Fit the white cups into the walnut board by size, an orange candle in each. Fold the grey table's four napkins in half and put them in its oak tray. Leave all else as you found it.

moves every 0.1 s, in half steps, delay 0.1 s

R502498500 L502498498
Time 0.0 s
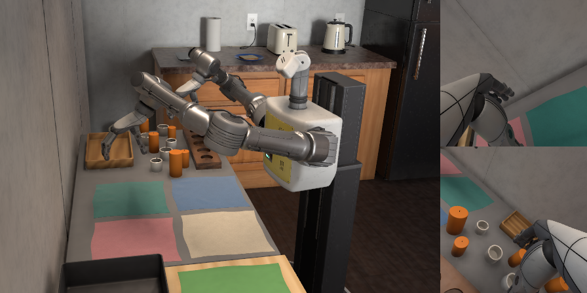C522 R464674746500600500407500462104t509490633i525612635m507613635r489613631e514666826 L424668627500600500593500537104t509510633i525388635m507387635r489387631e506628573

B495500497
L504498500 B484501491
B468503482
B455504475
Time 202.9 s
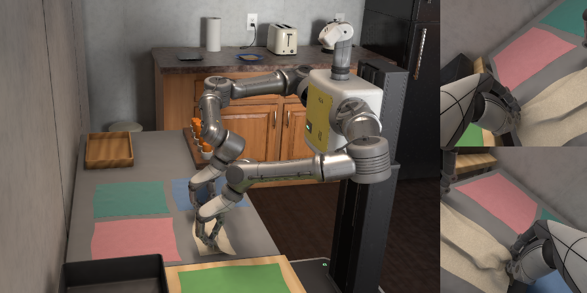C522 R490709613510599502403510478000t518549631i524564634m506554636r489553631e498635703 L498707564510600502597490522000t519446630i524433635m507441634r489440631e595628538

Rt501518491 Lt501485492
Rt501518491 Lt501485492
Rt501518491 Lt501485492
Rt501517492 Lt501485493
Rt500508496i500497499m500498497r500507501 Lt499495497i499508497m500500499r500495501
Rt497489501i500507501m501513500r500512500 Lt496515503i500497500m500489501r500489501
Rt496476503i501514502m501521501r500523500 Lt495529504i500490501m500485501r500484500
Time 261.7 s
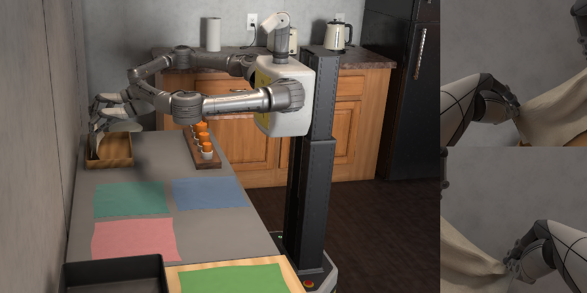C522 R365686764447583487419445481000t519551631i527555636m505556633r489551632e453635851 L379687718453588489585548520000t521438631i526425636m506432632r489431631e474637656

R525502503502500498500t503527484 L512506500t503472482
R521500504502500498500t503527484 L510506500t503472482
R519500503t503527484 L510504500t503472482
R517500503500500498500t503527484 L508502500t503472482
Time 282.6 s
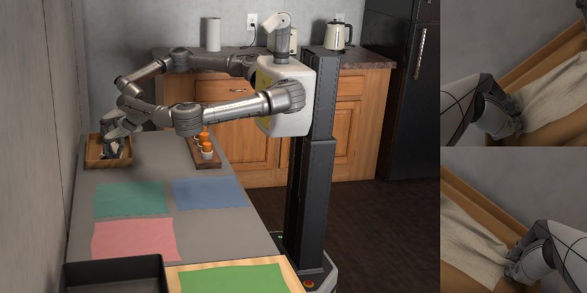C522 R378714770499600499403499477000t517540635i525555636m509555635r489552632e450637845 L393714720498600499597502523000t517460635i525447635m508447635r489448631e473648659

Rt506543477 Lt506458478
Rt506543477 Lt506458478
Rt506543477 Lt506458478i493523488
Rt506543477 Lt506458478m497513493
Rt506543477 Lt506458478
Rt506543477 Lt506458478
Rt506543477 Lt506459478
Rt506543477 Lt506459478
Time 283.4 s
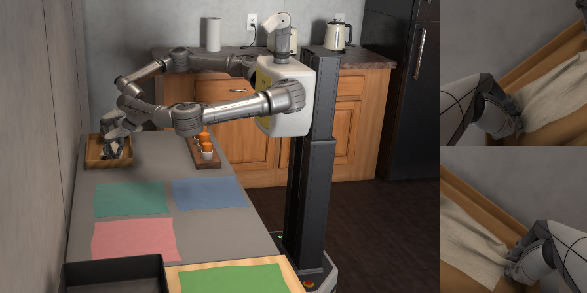C522 R378714770499600499403499477000t517540635i526555636m509555635r489552632e450637845 L393714720498600499597502523000t517459634i525447635m504450634r489449631e473648659

Rt506543477 Lt506459478
Rt506543477 Lt506459478
Rt506543477 Lt506459478
Rt506543477 Lt506459478
Rt506543477 Lt506459478
Rt506543477 Lt506459478
Rt506543477 Lt506459478
Rt506543477 Lt506459478
Rt506543477 Lt506459478
Rt506543477 Lt506459478
Rt506543477 Lt506459478
Rt506543477 Lt506459478
Rt506543477 Lt506459478
Rt506543477 Lt506459478
Rt506543477 L502506498t506459478
R502504500t506543477 L502502498t506459478
R502500500t506543477 L500498498t506459478
R502494500t506543477 L500492498t506459478
R504486499t506543477 L502486498t506459478
R504478499t506543477 L502478498t506459478
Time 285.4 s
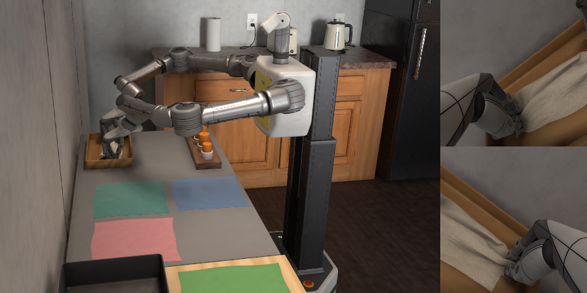C522 R378713770499600500403499477000t517540635i526555636m509555635r489552632e450636846 L392713720499600499597501523000t517459634i525447635m504450634r489449631e473648659

R504474497t506543477 L502476500t505460478
R504476497t506543477 L500476500t505460478
R502478498t506543477e497486493 L500476500t505460478
R502478498t506543477e497486493 L500476500t505460478
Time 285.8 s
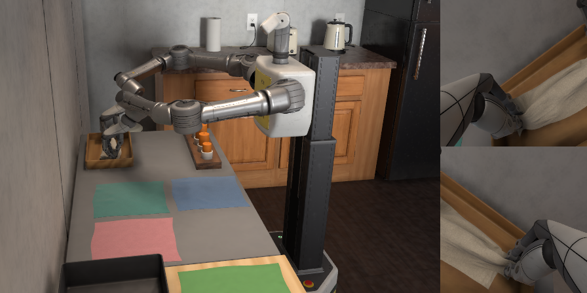C522 R378710770499600500403499477000t517540635i526555636m509555635r489552632e451634846 L392710720499600499597502523000t517458634i526447636m504450634r489449631e473645659

R504476497t506543477 L500476500t505460478
R504476499t506543477 L502478498t505460478
R502474500t506543477 L502476498t505460478
R502476498t506543477 L502478500t505460478
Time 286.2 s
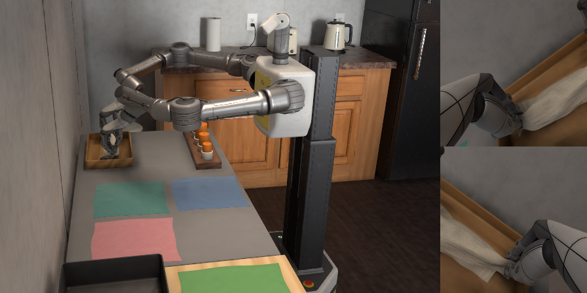C522 R378705770499600500403499477000t517540635i526555636m509555635r489552632e451631846 L391704720498600499597502523000t517458634i526447636m504450634r489449631e473643659

R504480497t506543477 L500480500t505460478
R504484497t506543477 L500484498t505460478
R504488497t506543477 L502490498t505460478
R502492498t506543477 L502492498t505460478
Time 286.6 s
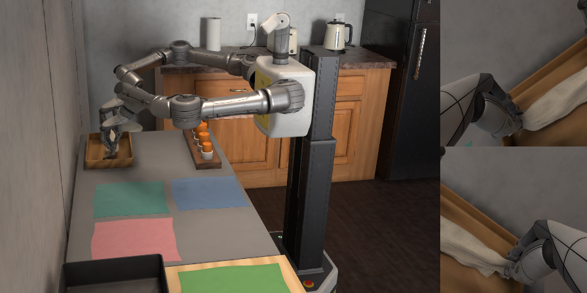C522 R379701770499600500403499477000t517540635i526555636m509555635r489552632e451629847 L391701720499600499597502523000t517458634i526447636m504450634r489449631e473641659

Rt506543477 Lt505460478
Rt506543477 Lt505460478
Rt506543477 Lt505460478
Rt506543477 Lt505460478
Rt506543477 Lt505460478
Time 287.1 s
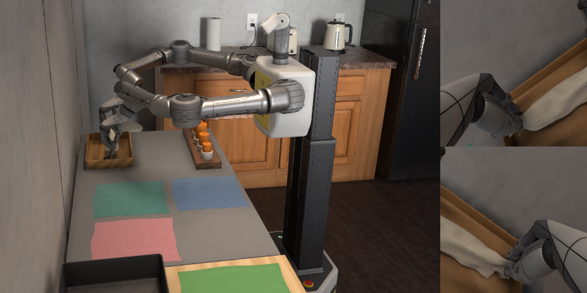C522 R378700770499600500403499477000t517540635i526555636m509555635r489552632e451629847 L391700720499600499597502523000t517458634i526447636m504450634r489449631e473640659

Rt506543477 L502498500t505460478
R500496498t506543477 L500496498t505460478
R495496497t506543477 L496494499t505460478
R493496497t506543477 L493492497t505460478
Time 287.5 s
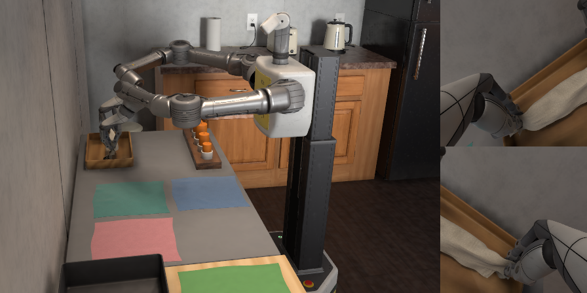C522 R378700770499600500403499477000t517540635i526555636m509555635r489552632e451629847 L390700720499600499597502523000t517458634i526447636m504450634r489449631e473640659

R491496496t506543477 L489490498t505460478
R487494496t506543477 L487488496t505460478
R485494495t506543477 L483486497t505460478
R483494495t506543477 L481486497t505460478
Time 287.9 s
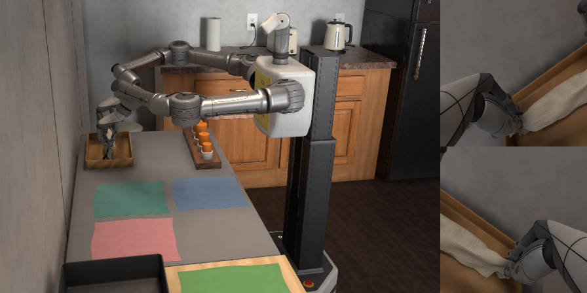C522 R375700769499600500403499477000t517540635i526555636m509555635r489552632e450629845 L387698720499600499597502523000t517458634i526447636m504450634r489449631e472639660

R482494493t506543477 L481486497t505460478
R481492495t506543477 L481486495502500502500t505460478
R481492495500500502500t506543477 L478484494t505460478
R480492494t506543477 L479488496t505460478
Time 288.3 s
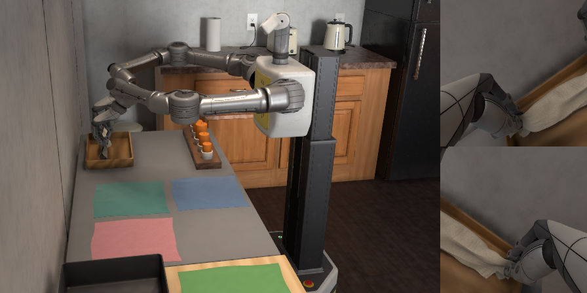C522 R371699768499600500403499477000t517540635i526555636m509555635r489552632e449630842 L383696720499600500597501523000t517458634i526447636m504450634r489449631e471638663

R480494494t506543477 L484500499t505460478
R480496494t506543477 L490512500t505460478
R483500495t506543477 L500520500t505460478
R485506495t506543477 L511522502t505460478
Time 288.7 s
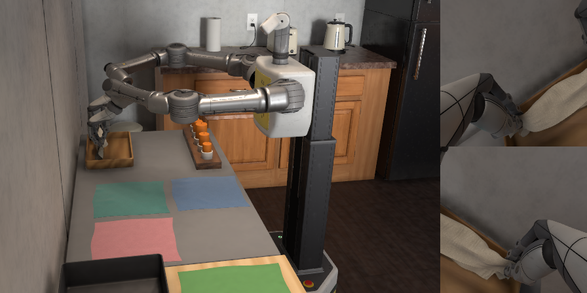C522 R366698767499600500403499477000t517540635i526555636m509555635r489552632e448631839 L379696719499600500597501523000t517458634i526447636m504450634r489449631e470639666

R491512498t506543477 L519520503t505460478
R498516498t506543477 L523516504t505460478
R504518501t506543477 L523514504t505460478
R511518502t506543477 L523514504t505460478
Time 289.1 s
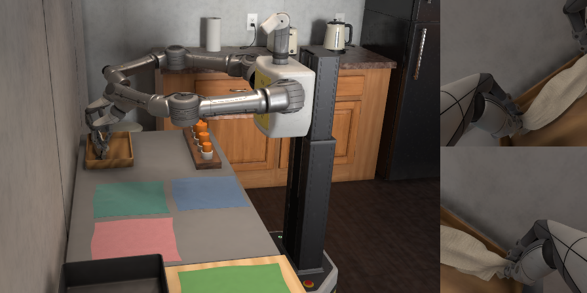C522 R364701767499600500403499477000t517540635i526555636m509555635r489552632e447633837 L382700720498600500597502523000t517458634i526447636m504450634r489449631e471641665

R515514501t506543477 L521512502t505460478
R515510501t506543477 L519510503t505460478
R513506502t506543477 L515508501t505460478
R511504502t506543477 L513506502t505460478
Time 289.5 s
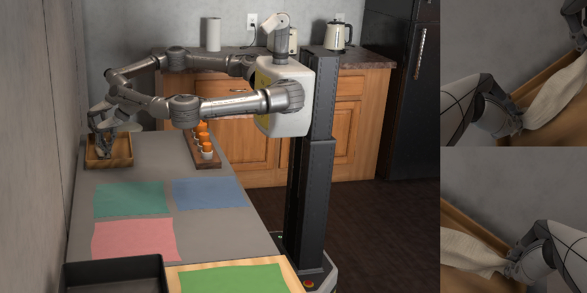C522 R366705768499600500403498477000t517540635i526555636m509555635r489552632e447634838 L386704721498600500597502523000t517458634i526447636m504450634r489449631e472642663

R508502500t506543477 L510504500t505460478
R508502499t506543477 L508502500t505460478
Rt506543477 Lt505460478
Rt506543477 Lt505460478
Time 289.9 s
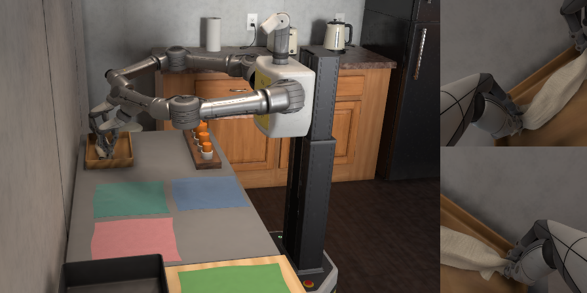C522 R367706768498600500403498477000t517540635i526555636m509555635r489552632e448634839 L387705722498600500597502523000t517458634i526447636m504450634r489449631e472643662

Rt506543477 Lt505460478
Rt506543477 Lt505460478
Rt506543477 L504498497t505460478
Rt506543477 Lt505460478
R506498499t506543477 L506500499t505460478
R508500500500500502500t506543477 L508502499t505460478
R511502502t506543477 L510504498t505460478
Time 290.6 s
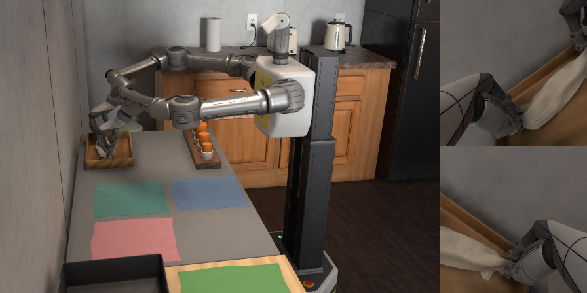C522 R367706768499600500403498477000t517540635i526555636m509555635r489552632e448634839 L387705722498600500597502523000t517458634i526447636m504450634r489449631e472643662

R513502502498500502500t506543477 L514504499498500502500t505460478
R515504501498500502500t506543477 L516506499t505460478
R516502501t506543477 L518506499t505460478
R517502503500500502500t506543477 L516506499t505460478
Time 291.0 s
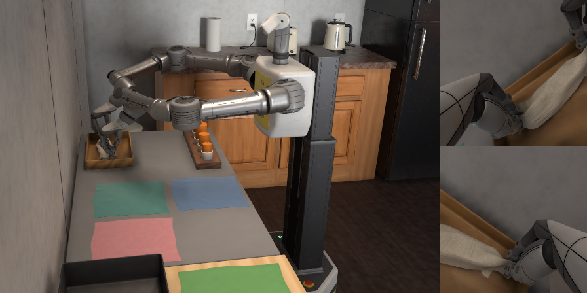C522 R370707768497600499403497477000t517540635i526555636m509555635r489552632e448634841 L390707721497600499597503523000t517458634i526447636m504450634r489449631e472643661

R517500503t506543477 L516506499500500502500t505460478
R519500503500500502500t506543477 L518508501t505460478
R519498503t506543477 L518508501498500502500t505460478e504518497
R519498503t506543477 L518506499t505460478e504516497
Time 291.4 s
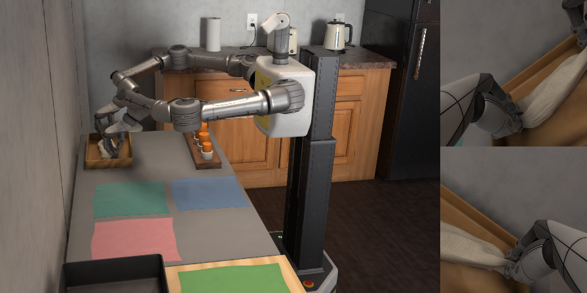C522 R372707769496600499403495477000t517540635i526555636m509555635r489552632e449634843 L393708722496600499597504523000t517458634i526447636m504450634r489449631e473644659

R519498505500500502500t506543477 L518506499t505460478e503508495
R519500505t506543477 L516506501500500502500t505460478
R517498503t506543477 L514504499t505460478
R512498500t506543477 L512502500t505460478
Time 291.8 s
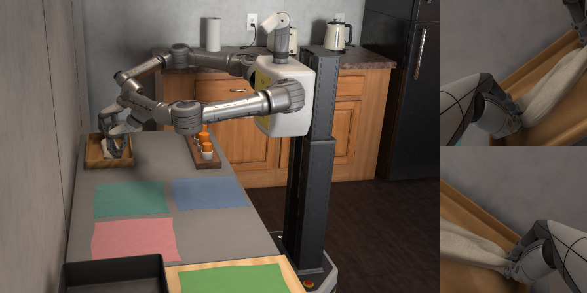C522 R376708770494600499403494477000t517540635i526555636m509555635r489552632e451633846 L396710722495600499597505523000t517458634i526447636m504450634r489449631e474646657

R510498500t506543477 L510502498t505460478
Rt506543477 Lt505460478
Rt506543477 Lt505460478
Rt506543477 L504498499t505460478
Rt506543477 Lt505460478
Rt506543477 Lt505460478
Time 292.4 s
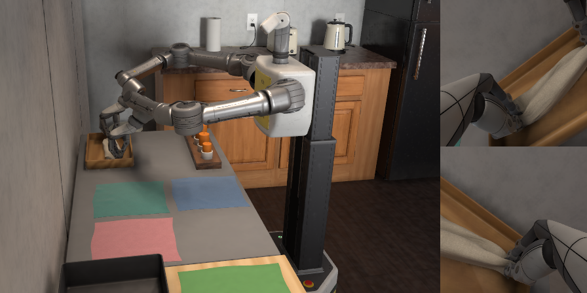C522 R377708771495600499403495477000t517540635i526555636m509555635r489552632e451632847 L397711722495600499597505523000t517458634i526447636m504450634r489449631e474646657

Rt506543477 Lt505460478
Rt506543477 Lt505460478
Rt506543477 L502496498t505460478
R502494498498500502500t506543477 L502494498500500502500t505460478
R502492498t506543477 L502490498t505460478
R502490498t506543477 L502488498t505460478
R502490498t506543477 L502486498t505460478
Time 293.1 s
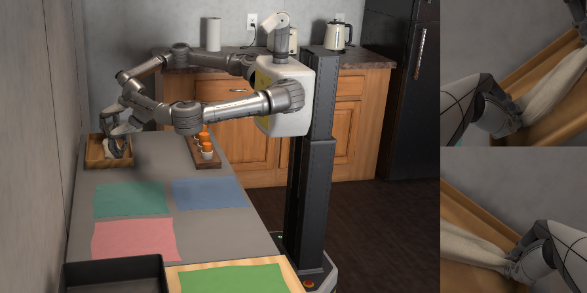C522 R377707770494600498403494477000t517540635i526555636m509555635r489552632e451632847 L397710722494600499597506523000t517458634i526447636m504450634r489449631e474645656

R502488498t506543477 L500484498t505460478
R500488498t506543477 L500482498t505460478
R499486496500500502500t506543477 L500480498498500502500t505460478
R499484496t506543477 L500480498t505460478
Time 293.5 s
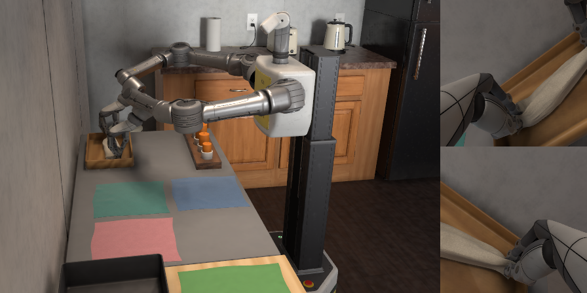C522 R377705770494600498403494477000t517540635i526555636m509555635r489552632e451631847 L397707722494600499597506523000t517458634i526447636m504450634r489449631e474644656

R501482496t506543477 L499478496t505460478
R499482496t506543477 L497476496t505460478
R499482496500500502500t506543477 L497472496500500502500t505460478
R497480494t506543477 L497470496t505460478
